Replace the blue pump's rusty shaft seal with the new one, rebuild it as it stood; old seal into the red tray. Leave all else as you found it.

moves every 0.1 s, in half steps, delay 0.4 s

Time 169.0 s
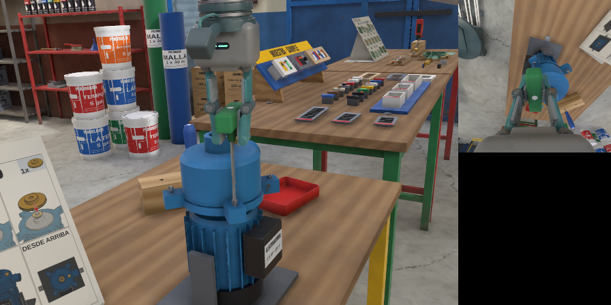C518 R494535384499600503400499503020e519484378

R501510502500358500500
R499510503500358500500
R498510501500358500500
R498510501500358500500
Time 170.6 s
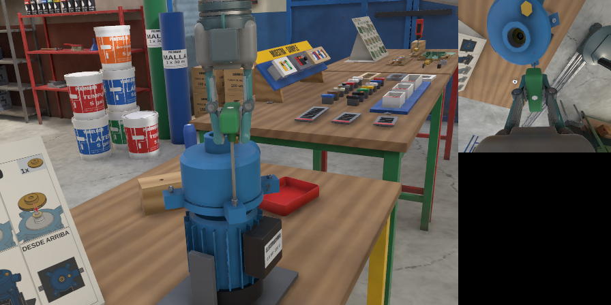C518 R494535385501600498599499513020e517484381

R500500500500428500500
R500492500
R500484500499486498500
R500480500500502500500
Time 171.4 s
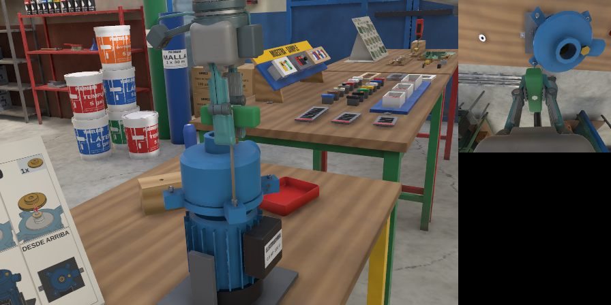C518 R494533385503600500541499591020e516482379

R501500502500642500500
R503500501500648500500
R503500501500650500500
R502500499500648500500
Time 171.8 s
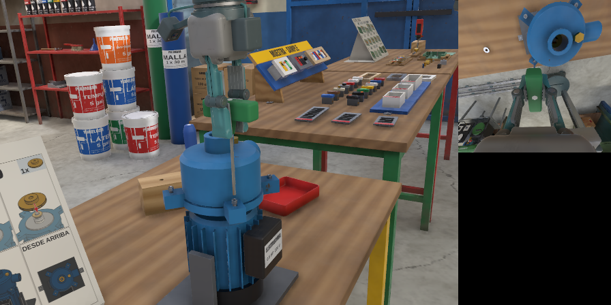C518 R494532385503600499575499566020e516481380

R502500499500636500500
R502500499500616500500
R502500499500578500500
hold
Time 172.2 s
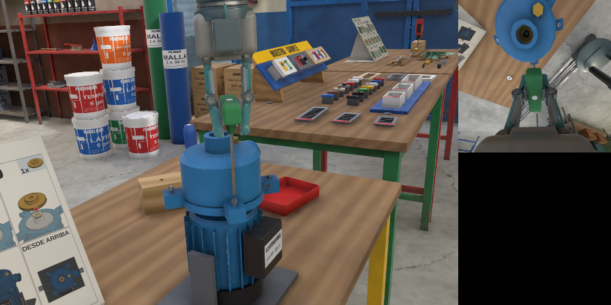C518 R494532385501600497599499486020e518481381

hold
R500498500500504500500
hold
hold
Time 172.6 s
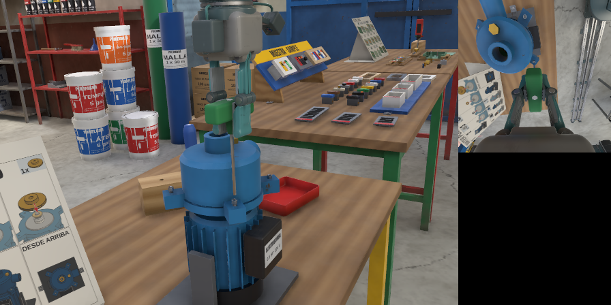C518 R495532385499600497573499431020e519481381

R500500500
R500498500
R500494500
R506490503500516500500
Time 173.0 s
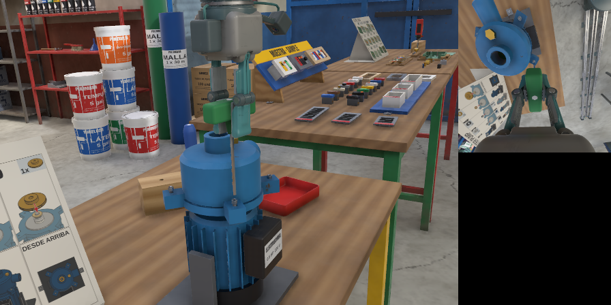C518 R495532385499600497570499429020e519481381

R517490509500544500500
R531492514500580500500
R544492520500612500500
R551492523500632500500
R552492525500642500500
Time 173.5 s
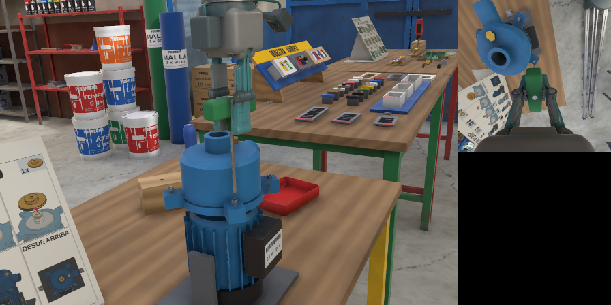C518 R495531385499600497563499423020e520480381

R546492531500646500500
R537494536500648500500
R524496544500648500500
R513500550500646500500
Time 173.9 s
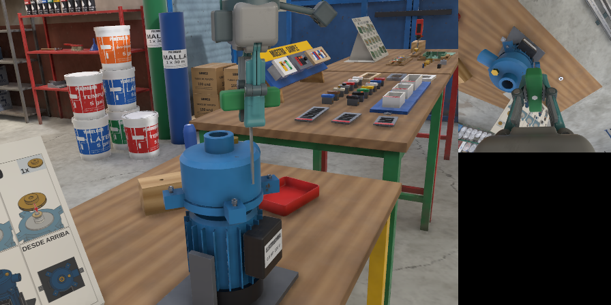C518 R503530389497600499498499400020e528479383

R503502556500646500500
R498502559500646500500
R496502556500636500500
R498502548500614500500
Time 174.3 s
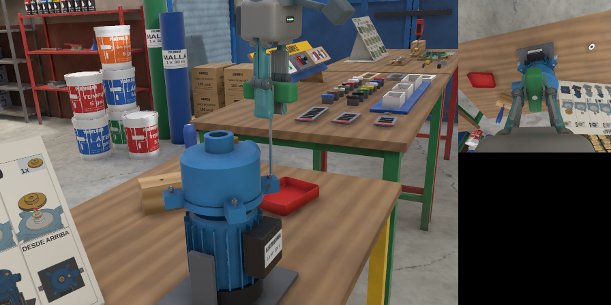C518 R508529396497600502422499437020e533479388

R499502533500580500500
R500502519500546500500
R500500507
hold
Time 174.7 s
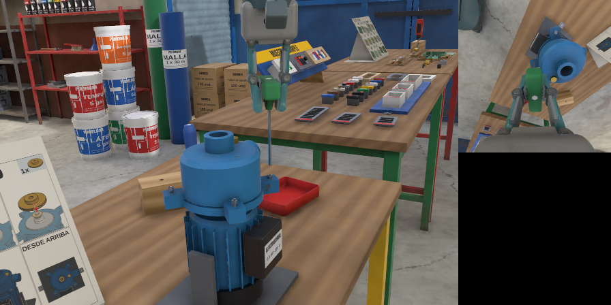C518 R508529405499600503401499511020e531479396

hold
hold
R500504500500538500500
R498508501500576500500
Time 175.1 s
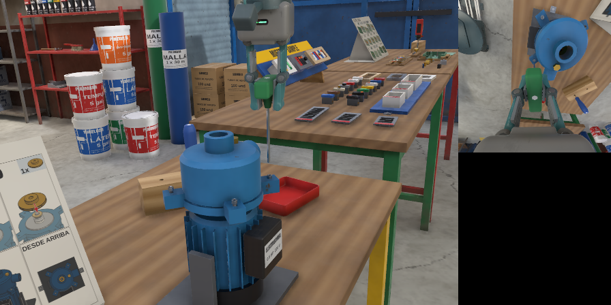C518 R508530408500600503405499531020e531479398

R498512501500610500500
R498514501500624500500
R498514501500630500500
R499514503500630500500
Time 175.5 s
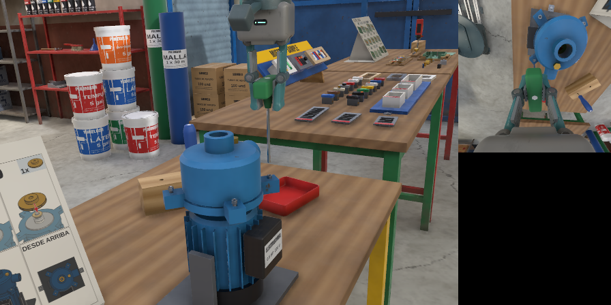C518 R508530408500600503412499548020e530480398

R501514502500624500500
R501512502500612500500
R500510500500578500500
R500508500
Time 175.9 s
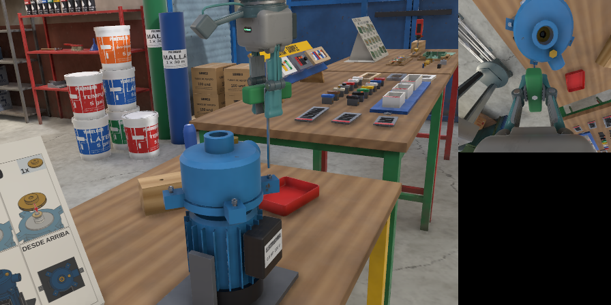C518 R508533408502600502467499594020e529482398

R500510500
R500512500
hold
hold
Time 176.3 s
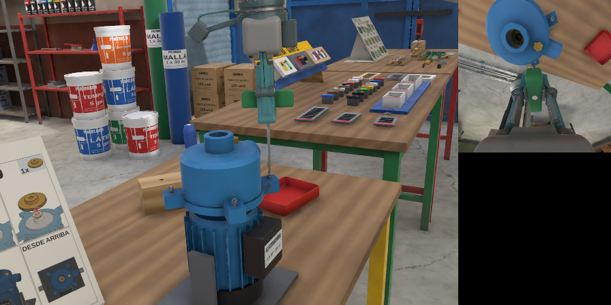C518 R508535408503600500517499598020e529483399

hold
R499506498500466500500
R499508498500430500500
R499508498500392500500
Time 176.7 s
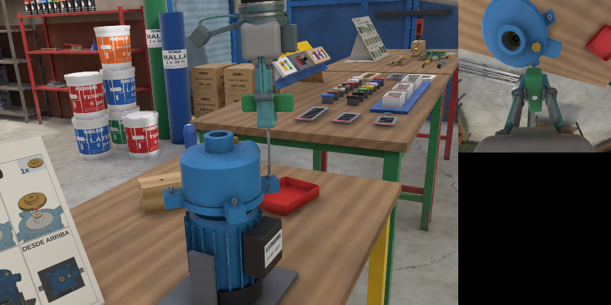C518 R508536408503600501519499598020e529484399

R499508498499368498500
R501508497499354498500
R502508499499350498500
R502508499500348500500
